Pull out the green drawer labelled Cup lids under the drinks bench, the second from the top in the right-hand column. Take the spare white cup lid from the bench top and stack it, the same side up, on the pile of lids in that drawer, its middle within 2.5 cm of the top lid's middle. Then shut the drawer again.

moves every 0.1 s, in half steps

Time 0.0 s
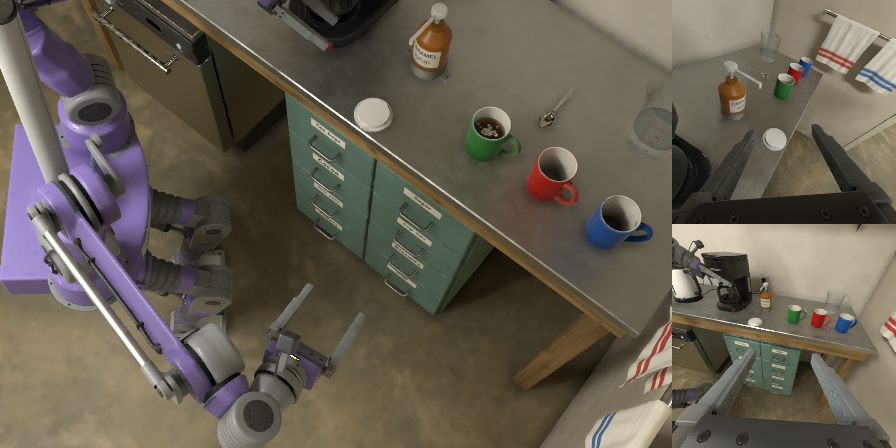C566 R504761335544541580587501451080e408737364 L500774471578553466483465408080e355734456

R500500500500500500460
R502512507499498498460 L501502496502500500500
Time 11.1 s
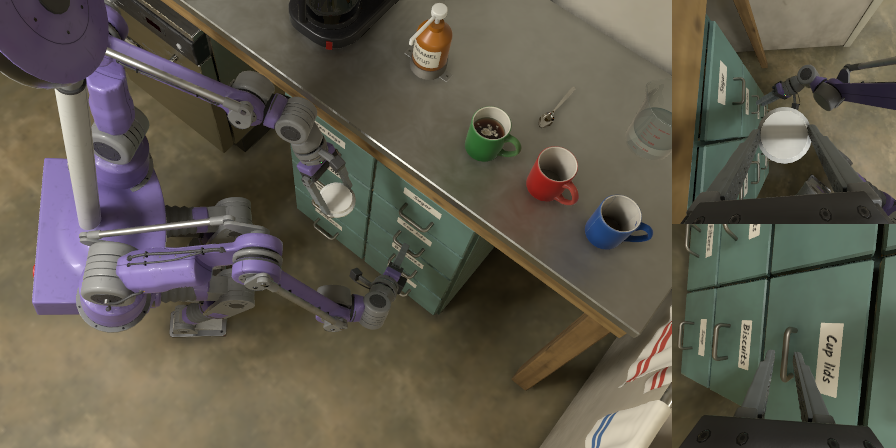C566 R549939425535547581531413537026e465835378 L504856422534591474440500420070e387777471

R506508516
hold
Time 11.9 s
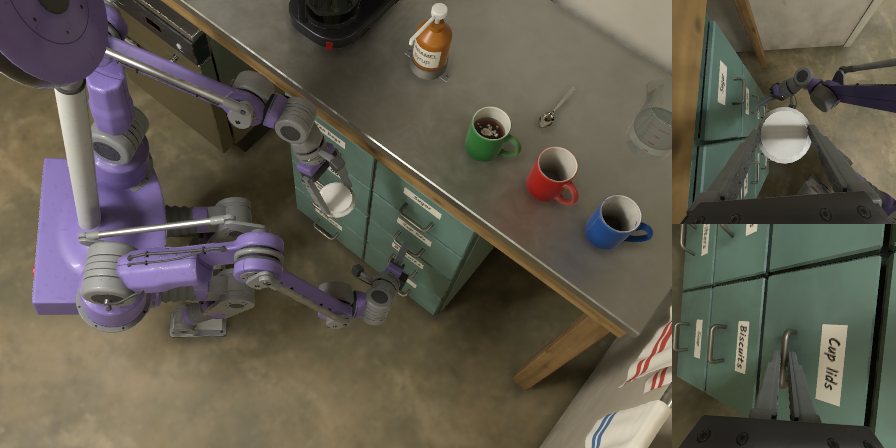C566 R550940428535547581531412537010e465836379 L504855422534590474440500420070e387777471

R500504498500500500500
hold
hold
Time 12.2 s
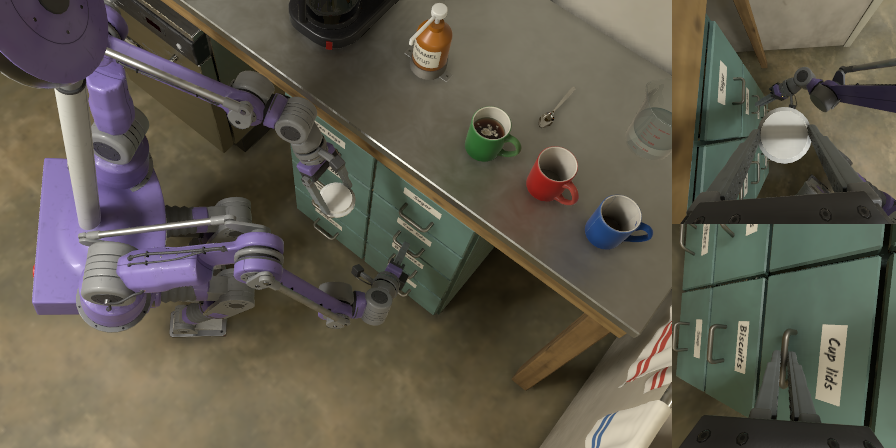C566 R550940428535547581531412537010e465836379 L504856422534590474440500420070e387777471

R489504487 L500516498
R476504471 L500534498
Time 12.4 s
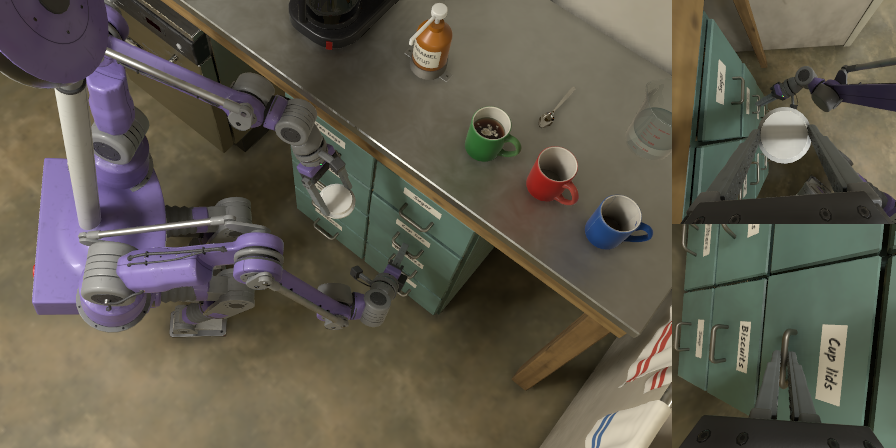C566 R549940426535547581530412537010e465836379 L504858422534590474440500420070e387777471

R464504456 L501550496500502500500
R454504443 L501566496
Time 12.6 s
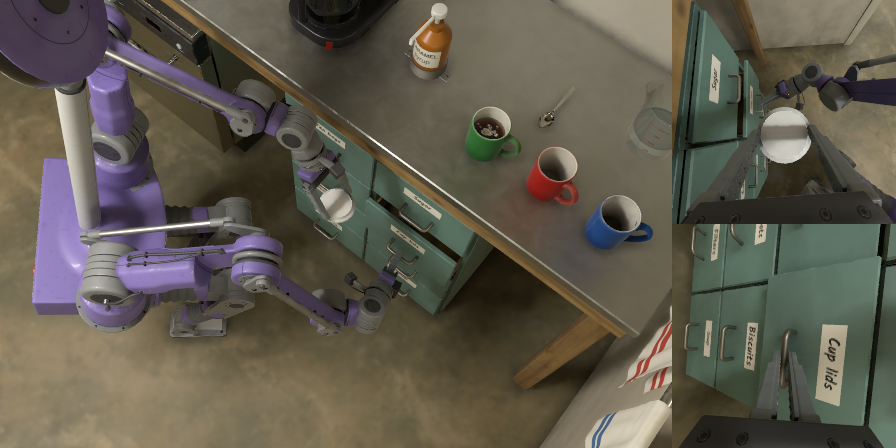C566 R545940421535547581530412537010e464834377 L504864422534590474439500421070e389777471

R445504432 L501576496498504500500
R439502425 L501580496
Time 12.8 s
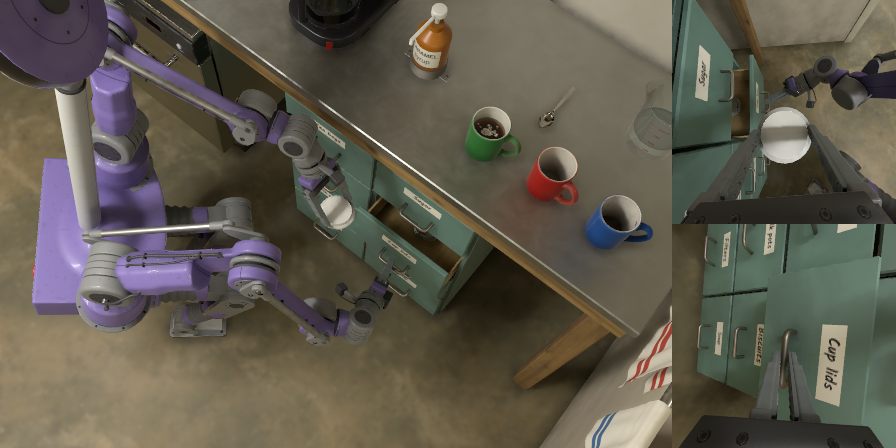C566 R539940414536546581530412537010e463832373 L505873421534590473438500422070e391778470

R436502420 L501582496500502498500
R436502420 L501582494500502498500
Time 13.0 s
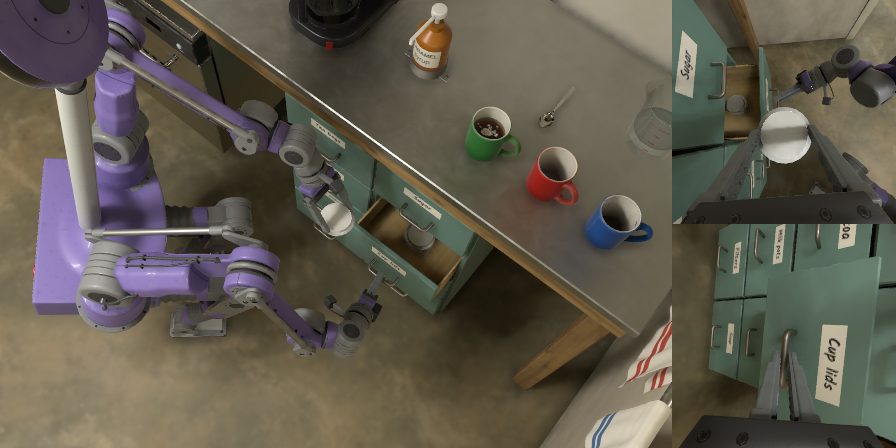C566 R532940405536546581530412537010e462831369 L505882421534590473437500422070e395779469

R436502420 L501582494498504500500
R436502420 L503582497498504500497
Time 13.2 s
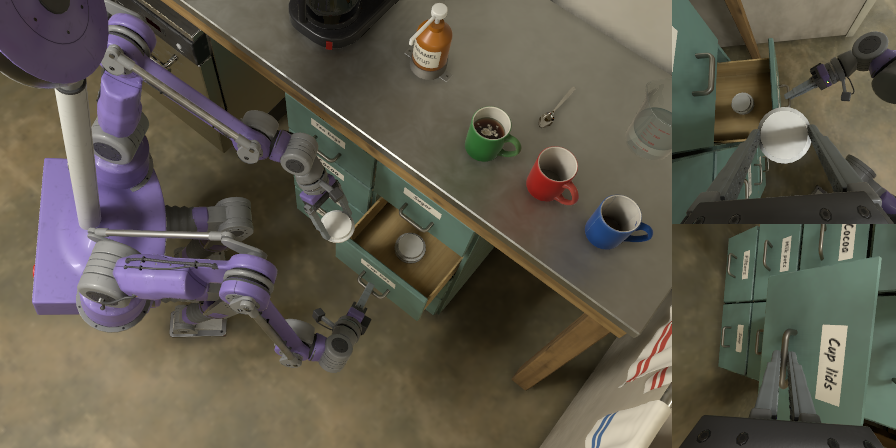C566 R525940397536546581530412537010e461829364 L505891420534589471436500423070e400780467

R436502420 L501576496
R437502422 L501566496500502498500
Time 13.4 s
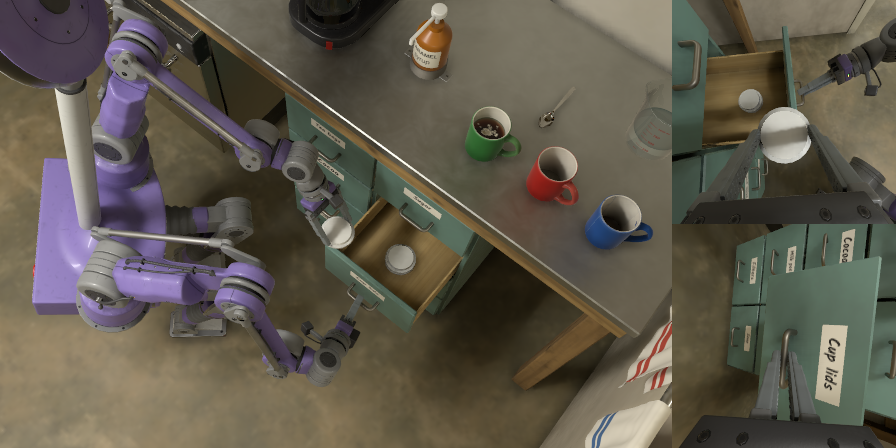C566 R518940389536546581530412537010e460829359 L505899420535589471436500423070e406782465

R445502431 L500546498
R454502443 L500528500
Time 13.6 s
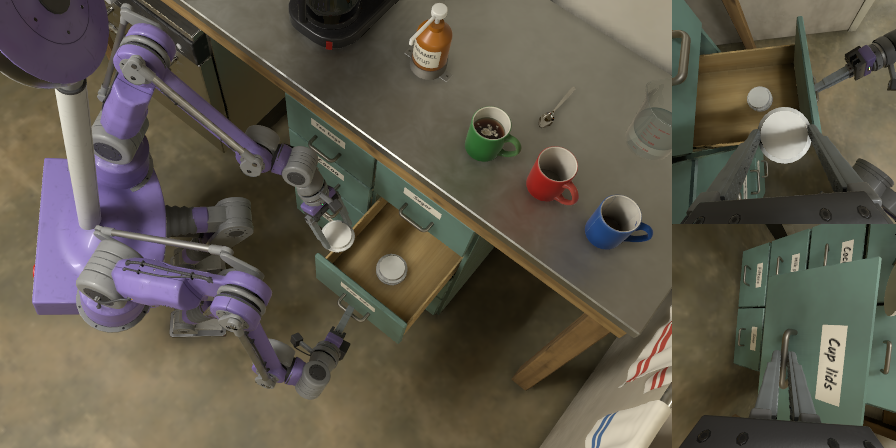C566 R514940384536546581530412537010e458828355 L505903420535589471435500424070e410784464

R466502456 L500514500
R475502469 L500508498
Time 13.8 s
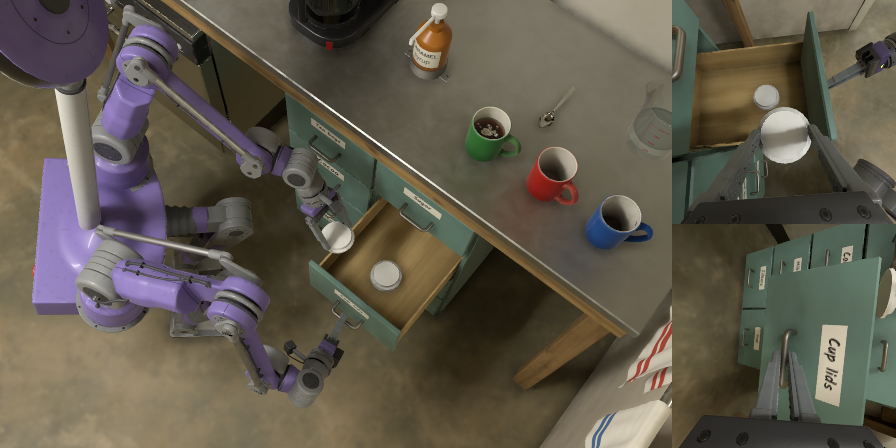C566 R509940378536546581530412537010e457828352 L505905420535589471435500424070e411784464

R487502484
R496502493 L500502500
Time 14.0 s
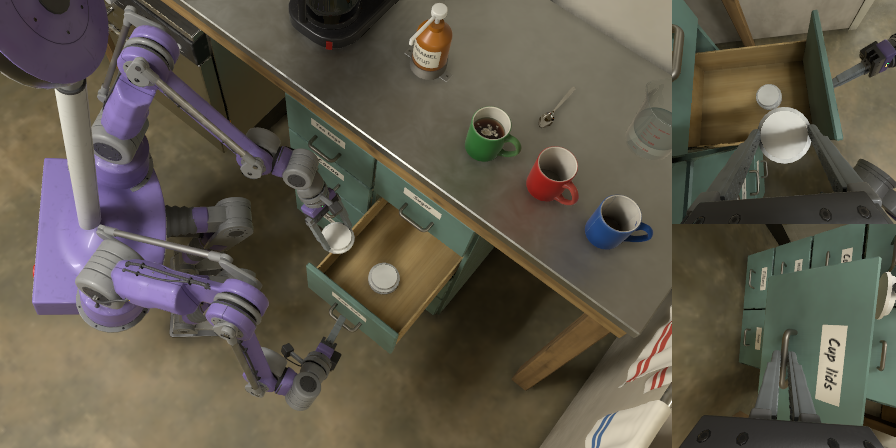C566 R508940377536546581530412537010e457828350 L505905419535589471435500424070e411785464

R499502498
hold
hold
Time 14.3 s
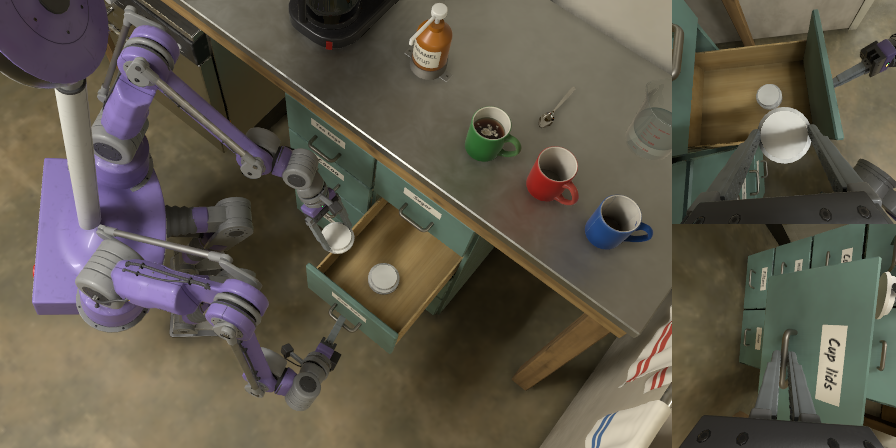C566 R508940377535546581530412537010e457828350 L505905419535589471435500424070e411785464

L514508495
L532518489
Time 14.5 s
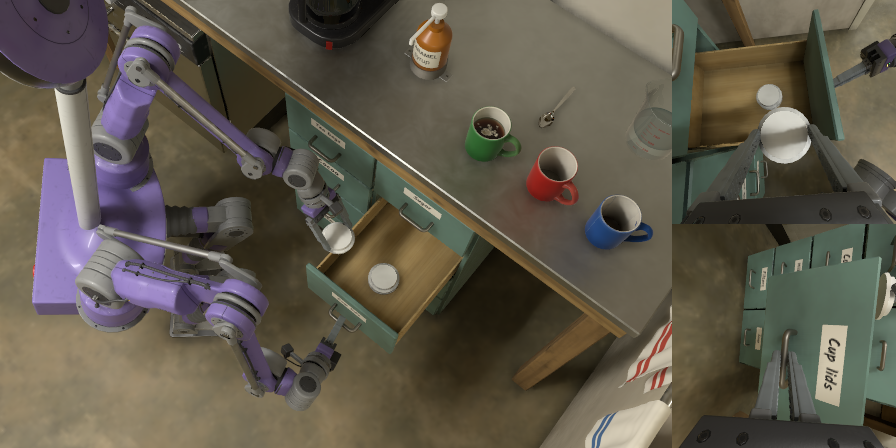C566 R508940377535546581530412537010e457828350 L506906419535589471435500424070e413785463

L550530484
L561538478
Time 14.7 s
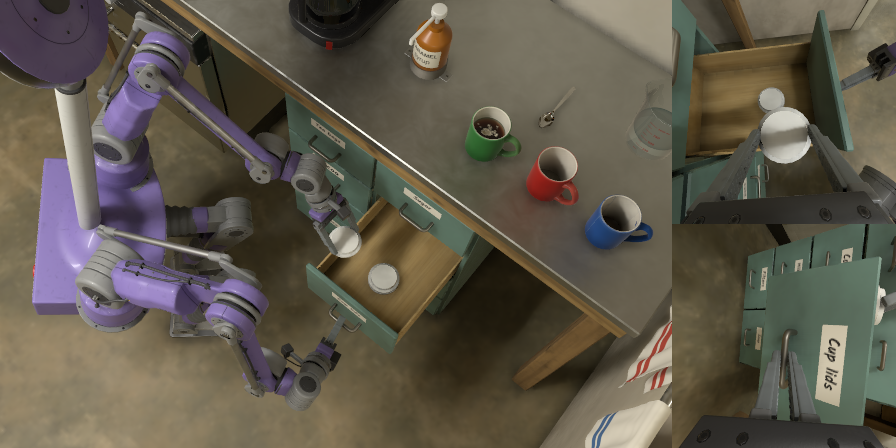C566 R508940377535546581530412537010e457828350 L510908418535589471435500424070e418788461

L572544475
L579546474
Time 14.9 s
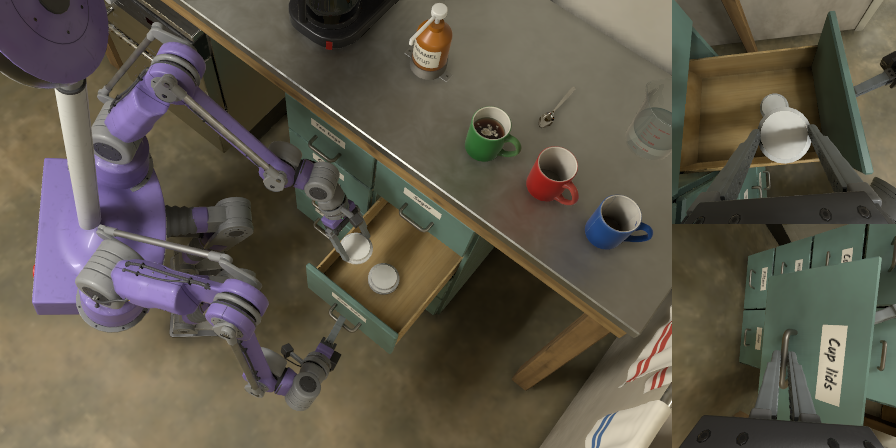C566 R508940377535547581530412537010e457828350 L519914415535589471435500424070e425793459

L579552474500500502500
L572558475
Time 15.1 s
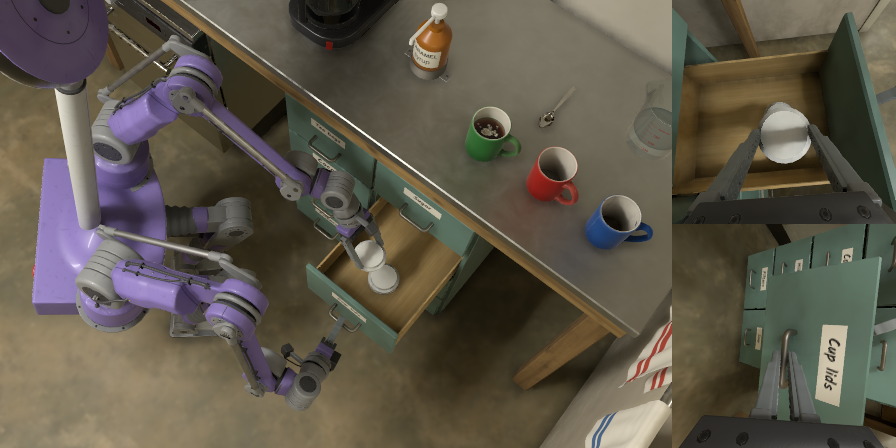C566 R508940377535547581530412537010e457828350 L528919412534589471435500424070e433800456

L556568481
L538576487
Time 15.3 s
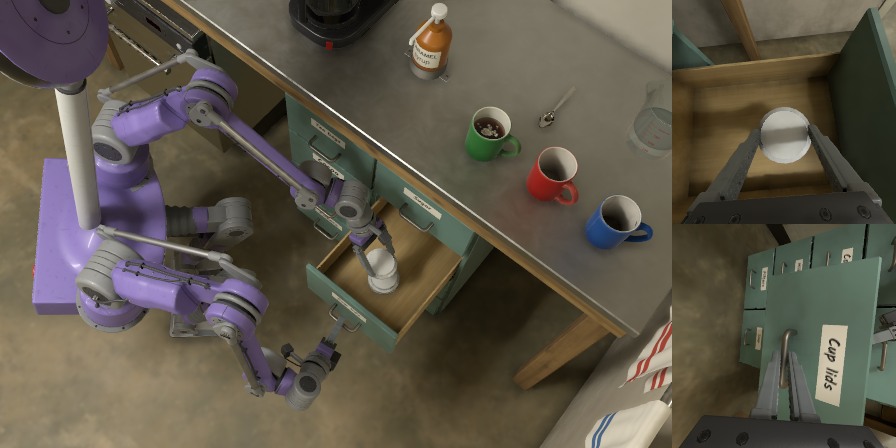C566 R508940377535547581530412537010e457828350 L534927409534590471435499424070e440807454

L520572495
L504560499
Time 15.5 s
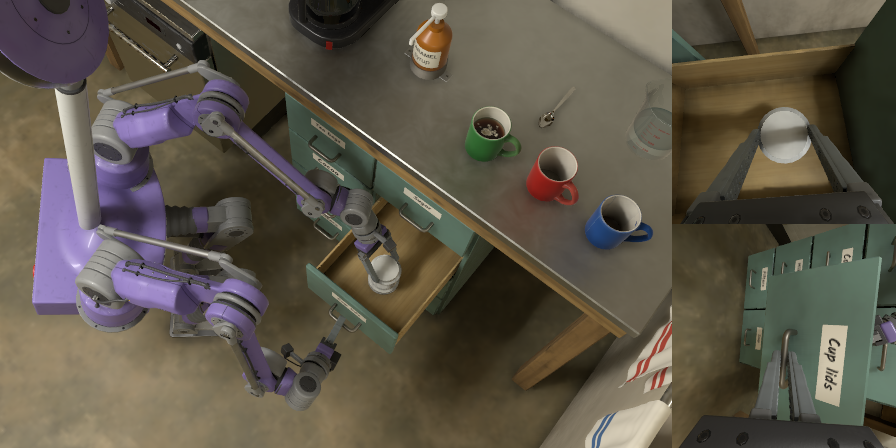C566 R508940377535547581530412537010e457828350 L537933409534589471435499424070e444814452

L500542500
L500530500
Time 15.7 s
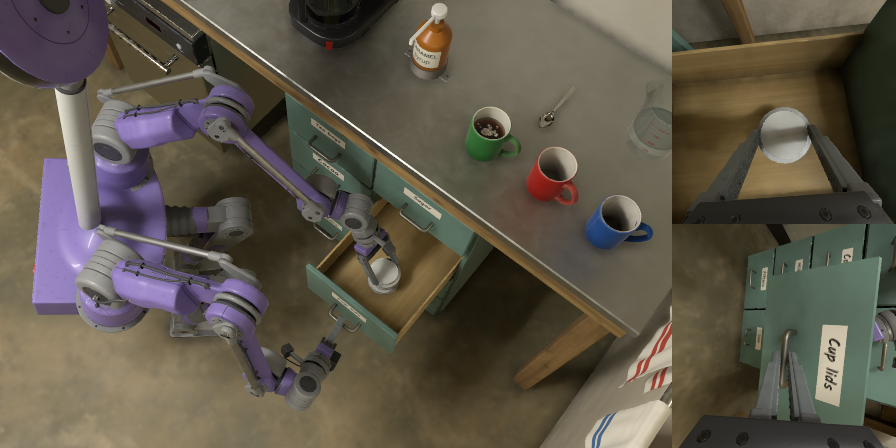C566 R508940377535547581530412537010e457828350 L537940409534589471435499424070e446817452

L500524500
L500520500
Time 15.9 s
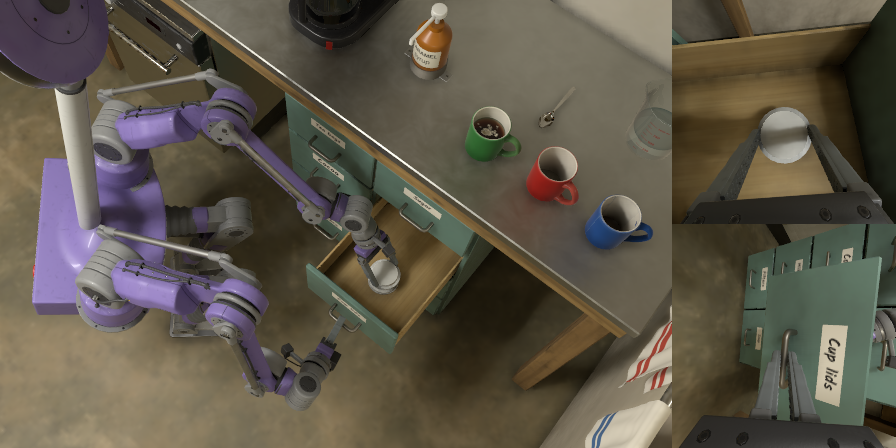C566 R508940377535547581530412537010e457828350 L537942409534589471435500424070e447819451

L500512500
hold
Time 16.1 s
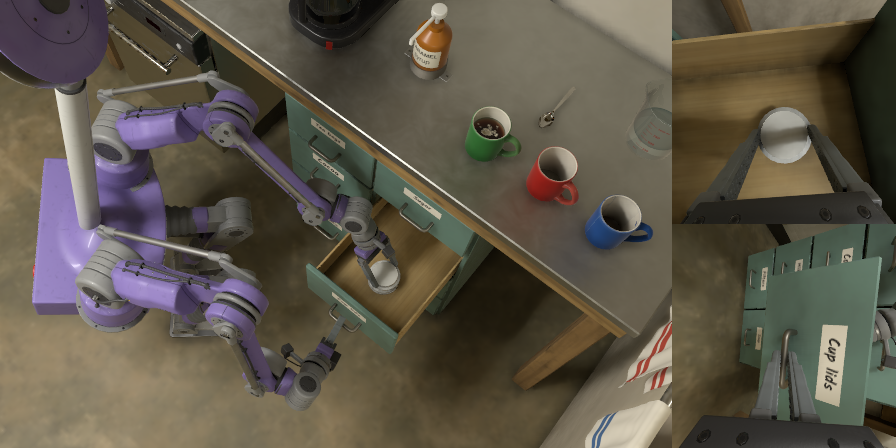C566 R508940377535547581530412537010e457828350 L537944409534589471435500424070e448820451

hold
L500502500502500500510
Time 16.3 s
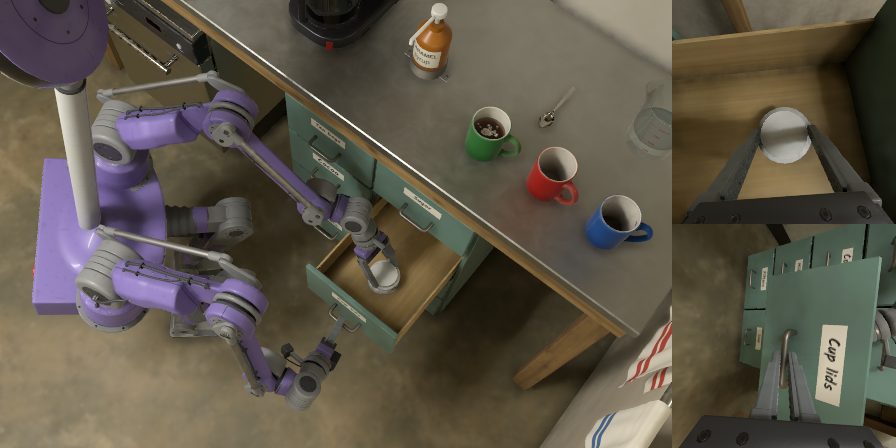C566 R508940377535547581530412537010e457828350 L537944409534589471435500424070e448820451

hold
hold
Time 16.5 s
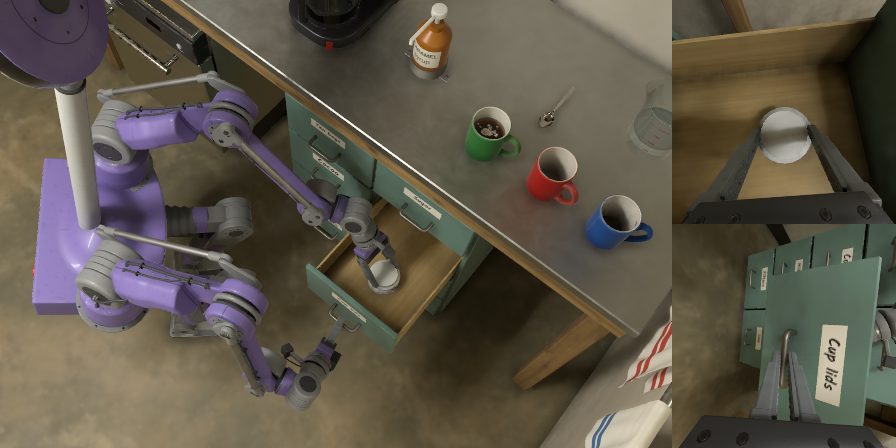C566 R508940377535547581530412537010e457828350 L537944409534590471435500424070e448820451

hold
hold
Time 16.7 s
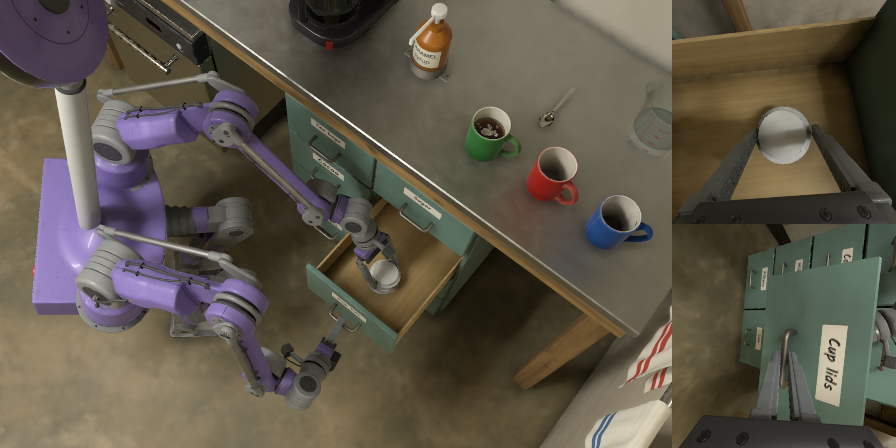C566 R508940377535547581530412537010e457828350 L537944409534590471435500424080e448820451

hold
L500488500
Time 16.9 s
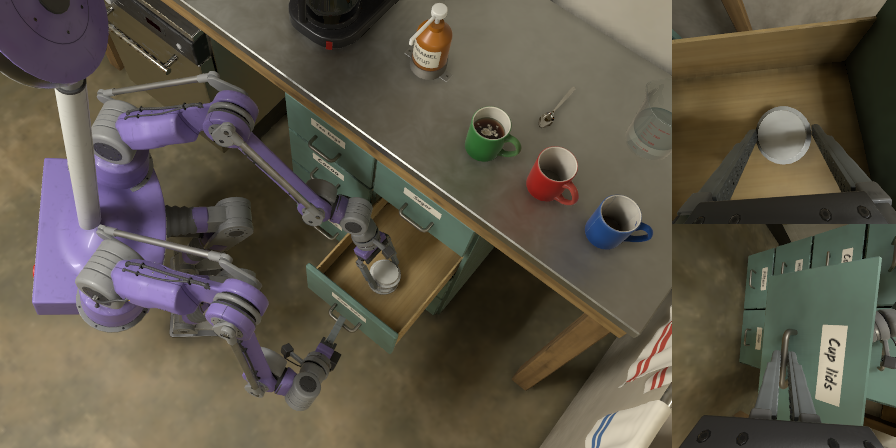C566 R508940377535547581530412537010e457828350 L537944409534590471435500424080e448820451

L500468500
L498444500
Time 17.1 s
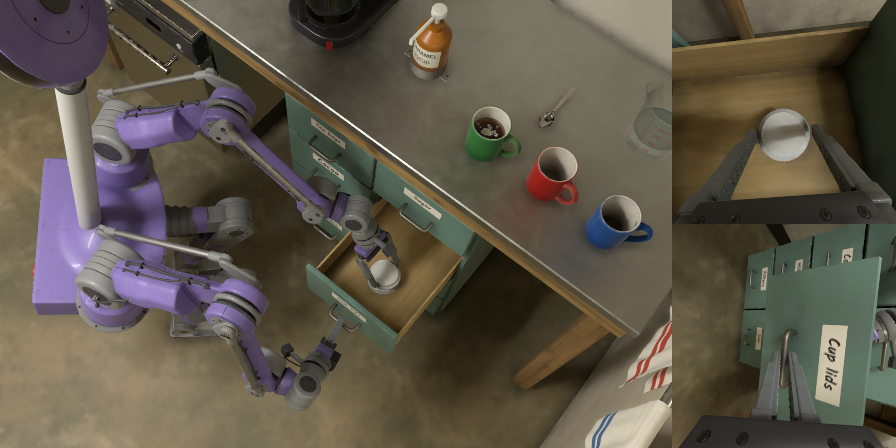C566 R508940377535547581530412537010e457828350 L537941409534590471435500424080e446818451

L498420500
L493406502
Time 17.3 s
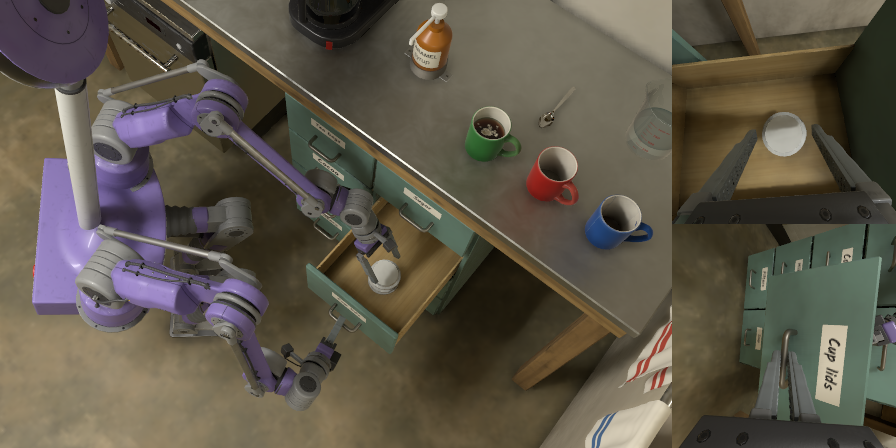C566 R508940377535547581530412537010e457828350 L537930409534590471435500424080e443812453

L484402504
L473404508
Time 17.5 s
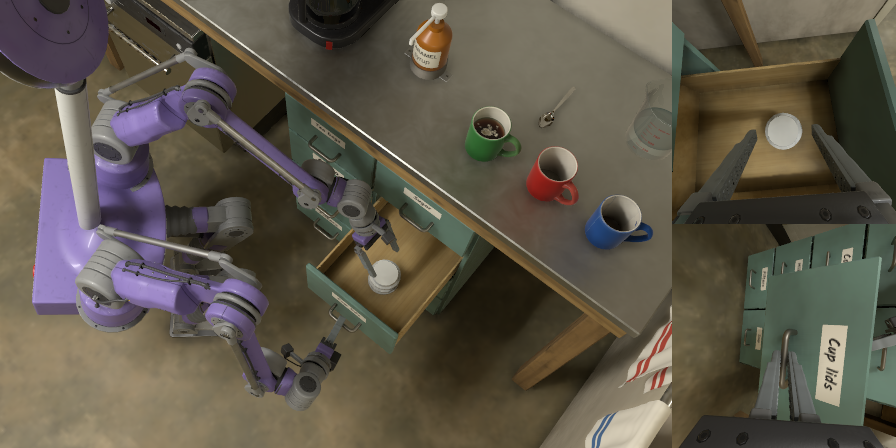C566 R508940377535547581530412537010e457828350 L534919409534590471435500424080e438805454

L464408514
L452414519
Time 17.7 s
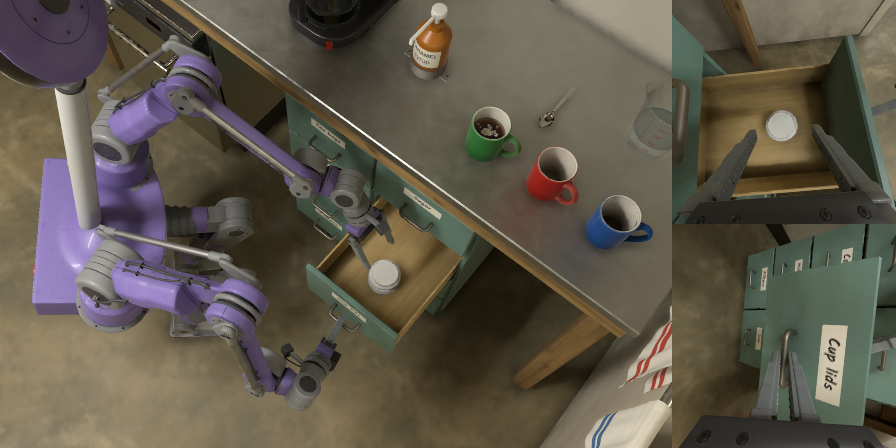C566 R508940377535547581530412537010e457828350 L530909411534590471435500424080e431798457

L441422522501500502500
L434430523
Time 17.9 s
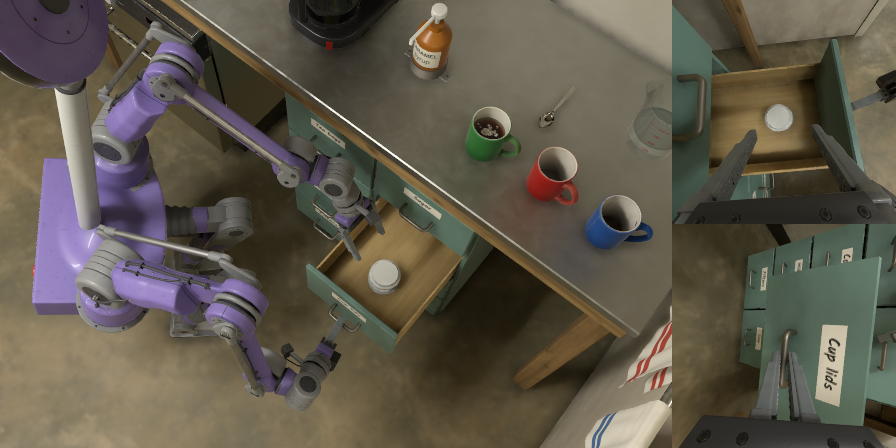C566 R508940377535547581530412537010e457828350 L523901414533590472435500424080e423791460

L432438524
L441452522
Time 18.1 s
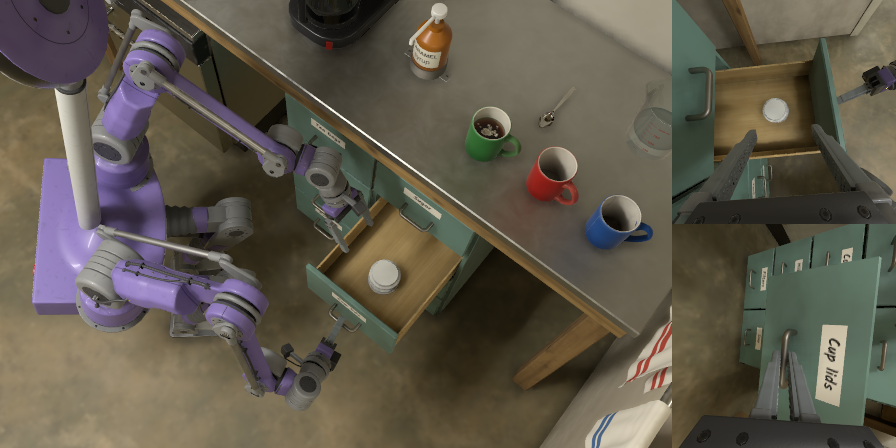C566 R508940377535547581530412537010e457828350 L515894416533590472435500424080e414786462

L457466516501500502500
L475480508
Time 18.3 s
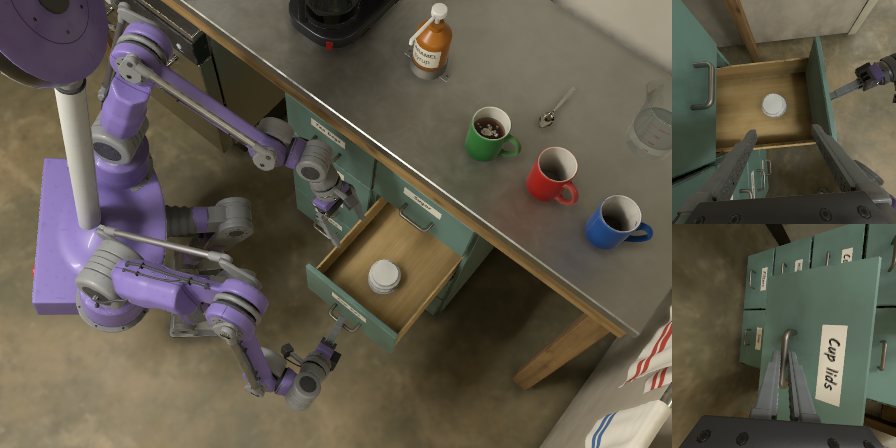C566 R508940377535547581530412537010e457828350 L511891418532591473435500424080e408783464

L489492503
hold
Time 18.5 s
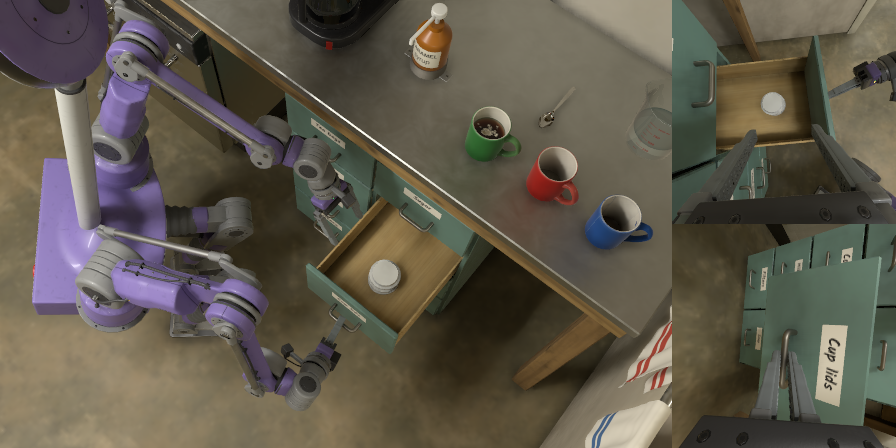C566 R508940377535547581530412537010e457828350 L510890418532591473435500424080e407782465

hold
hold
hold
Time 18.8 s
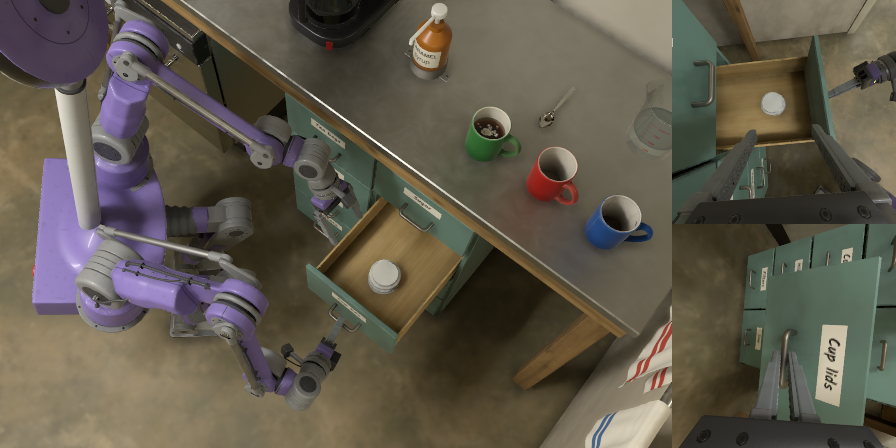C566 R508940377535547581530412537010e457828350 L511890418532591473435500424080e407782465

R511502513
R524502529
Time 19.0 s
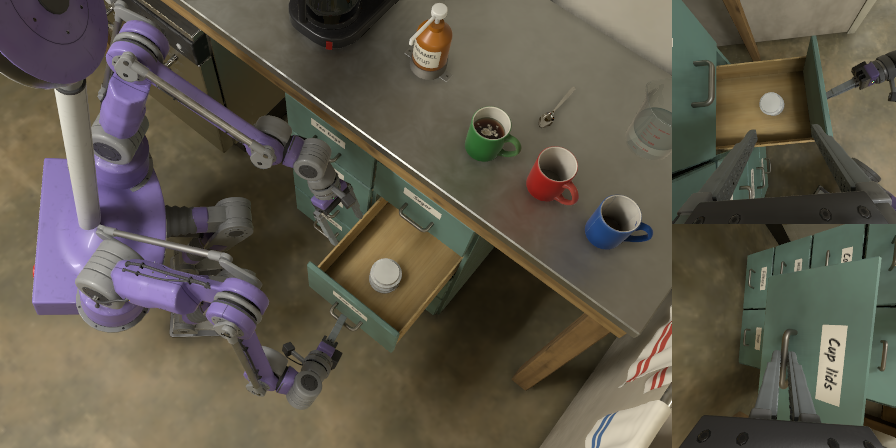C566 R509940379535547581530412537010e457828351 L511890418532591473435500424080e407782465

R538502547
R549502560
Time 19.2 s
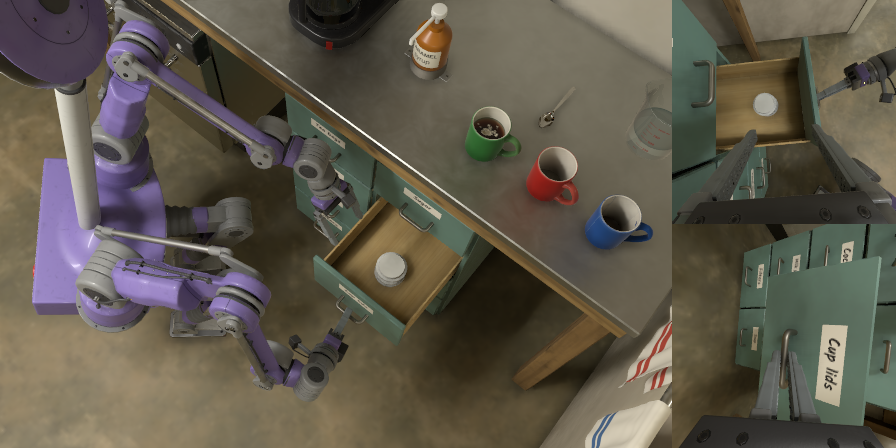C566 R514940384535547581530412537010e458828354 L511890418532591473435500424080e407782465

R559502570
R565502578
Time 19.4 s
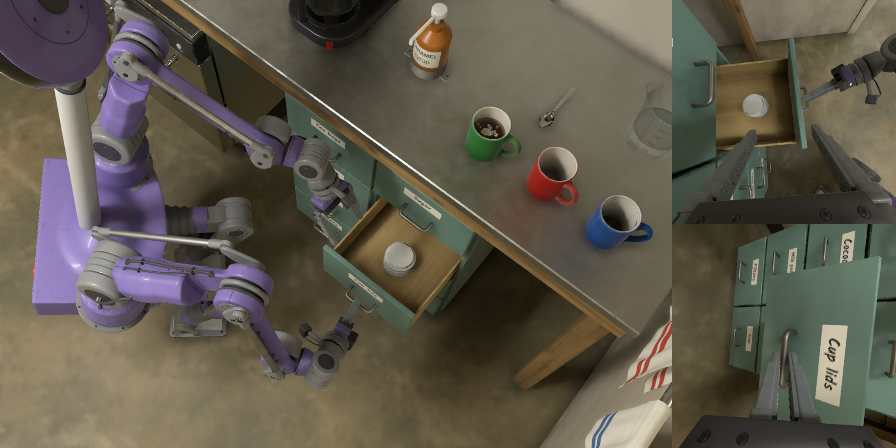C566 R518940389535547581530412537010e459828359 L511890418532591473435500424080e407782465

R568502581
R568502583
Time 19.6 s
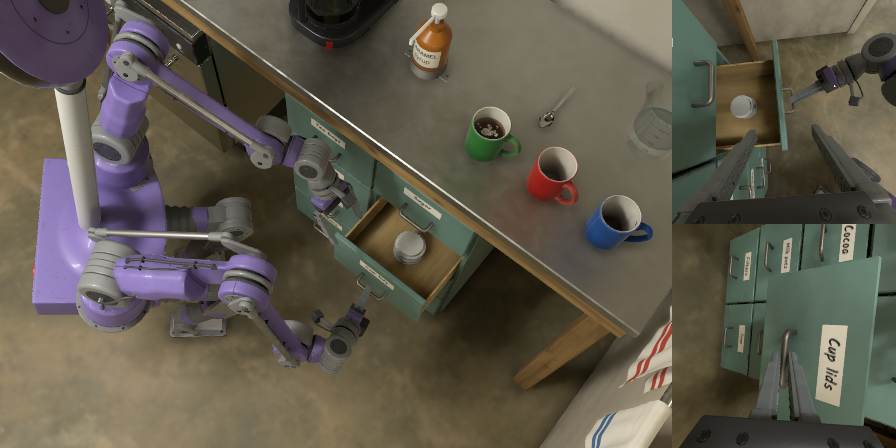C566 R527940400535547581531412537010e461829364 L511890418532591473435500424080e407782465

R570502584
R568502583
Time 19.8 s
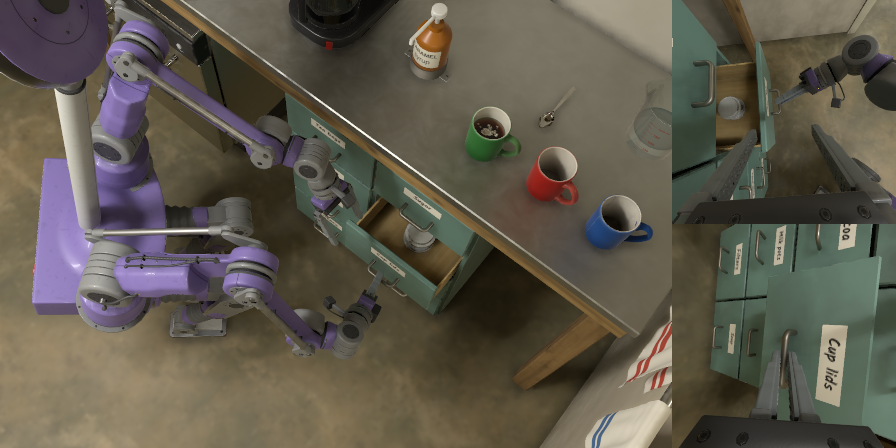C566 R535940409535547581531413537010e462830369 L511890418532591473435500424080e407782465

R565502578
R559502570
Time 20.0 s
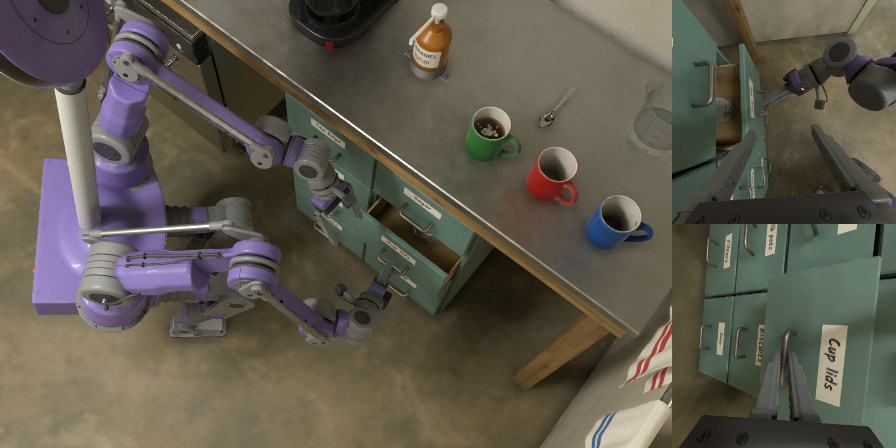C566 R540940415535547581531413538010e463832373 L511890418532591473435500424080e407782465

R547502557
R538502545
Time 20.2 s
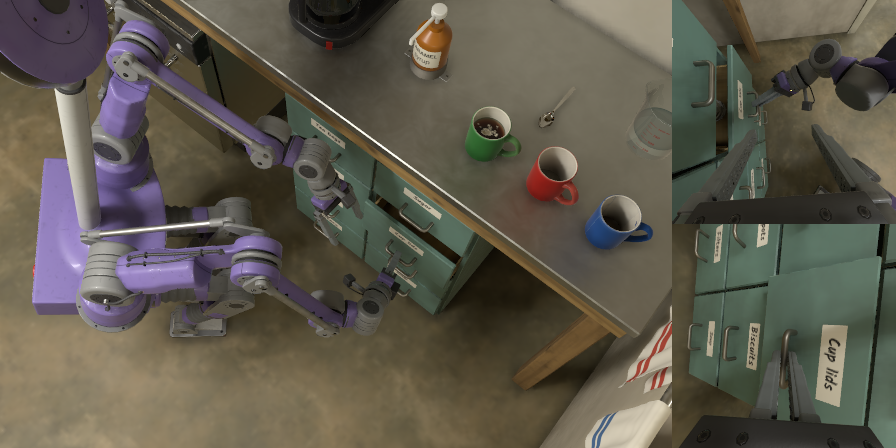C566 R546940423535547581531413538010e464834376 L511890418532591473435500424080e407782465

R527502532
R521502524
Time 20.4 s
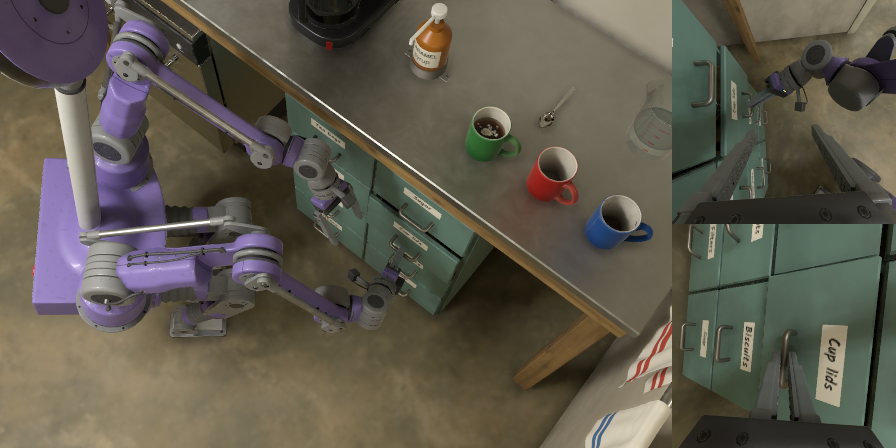C566 R548940426535547581531413538010e465835378 L511890418532591473435500424080e407782465

R518502519
R515502516
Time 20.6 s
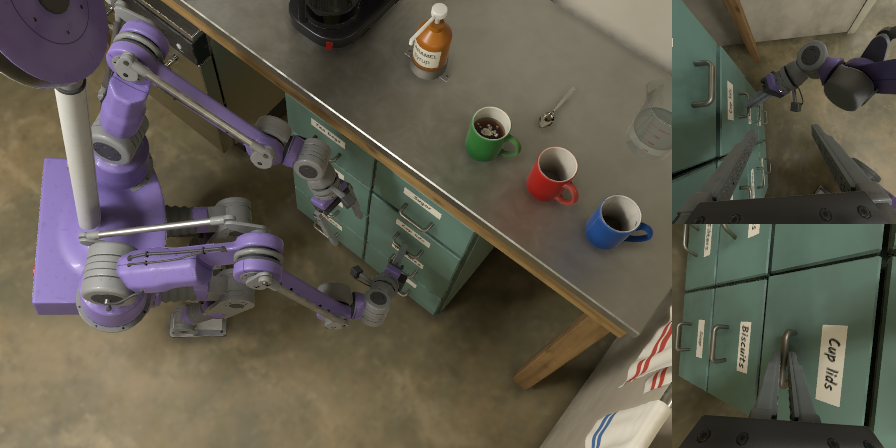C566 R550940428535547581531413538010e465836379 L511890418532591473435500424080e407782465

R510502511
hold
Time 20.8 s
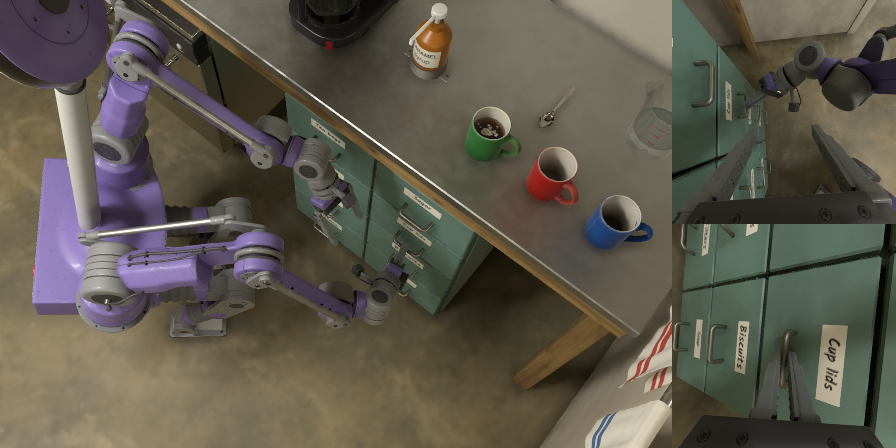C566 R550940428535547581531413538010e465836379 L511890418532591473435500424080e407782465

hold
R504502501500500500516
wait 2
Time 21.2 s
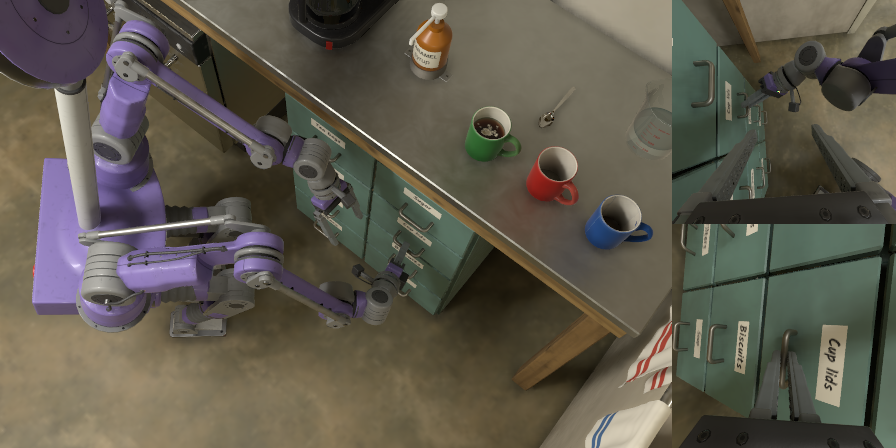C566 R550940428535547581531413538015e465836379 L511890418532591473435500424080e407782465

R501500502
R498496500
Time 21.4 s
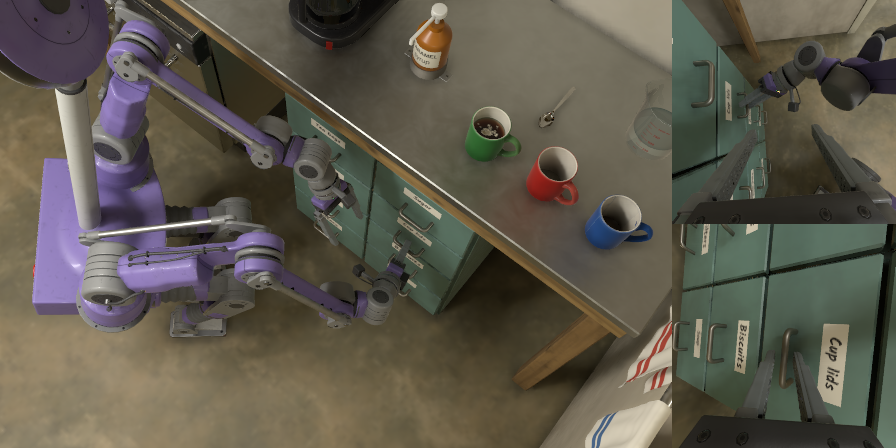C566 R551941428535547581531413538026e465836379 L511890418532591473435500424080e407782465

R493492486
R487484470
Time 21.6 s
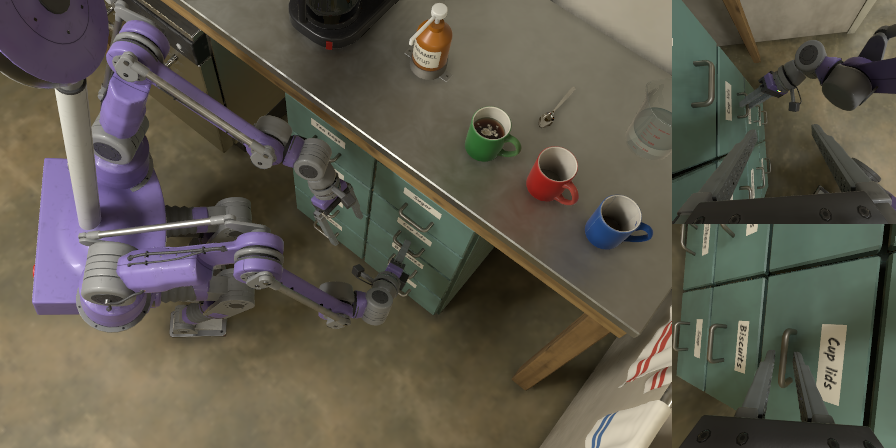C566 R550940427535547581531413538026e465835379 L511890418532591473435500424080e407782465

R479474453
R471466441
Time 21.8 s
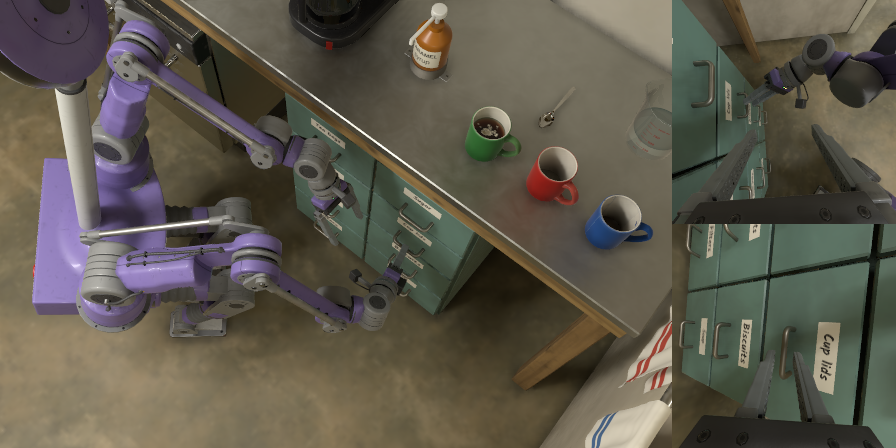C566 R548937422535547581531413538026e464832377 L511890418532591473435500424080e407782465

R466460432
R465456427
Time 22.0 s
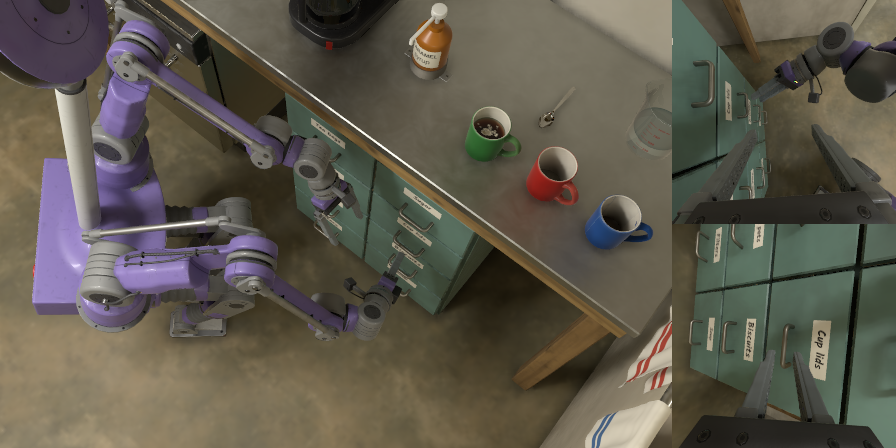C566 R545934417535547581531413538026e461827373 L511890418532591473435500424080e407782465

R466456430
R470462439
